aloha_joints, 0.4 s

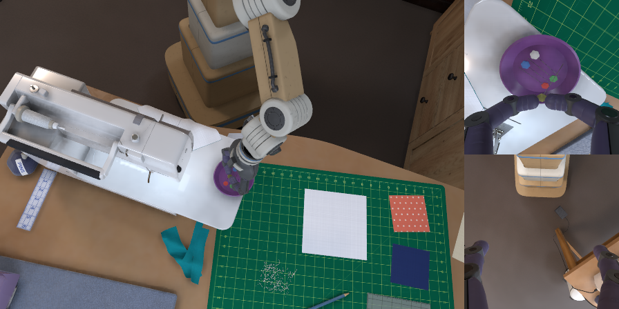R joints 135 -10 -99 92 -69 43 107, 284 16 366, 0 0 -100, 0 100 0, 126, tips 0 -74 146, 0 74 147. L joints 96 47 130 48 61 17 75, 338 693 120, 24 -1 -97, 4 100 0, 6, tips 0 12 130, 0 -11 131. Torso joints 636. Camera 484 890 1001, -19 -26 -95, -90 43 6
[1.679, 0.828, 2.268, 0.845, 1.058, 0.302, 1.316, 0.05, 0.000, 0.012, 0.130, 0.000, -0.011, 0.131, 2.360, -0.183, -1.726, 1.607, -1.202, 0.756, 1.873, 1.00, 0.000, -0.074, 0.146, 0.000, 0.074, 0.147, 0.636]

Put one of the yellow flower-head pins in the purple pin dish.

[1.596, 0.832, 2.336, 0.815, 1.014, 0.274, 1.321, 0.02, 0.000, 0.011, 0.130, 0.000, -0.009, 0.130, 2.359, -0.183, -1.727, 1.607, -1.203, 0.756, 1.873, 1.00, 0.000, -0.074, 0.146, 0.000, 0.074, 0.147, 0.636]
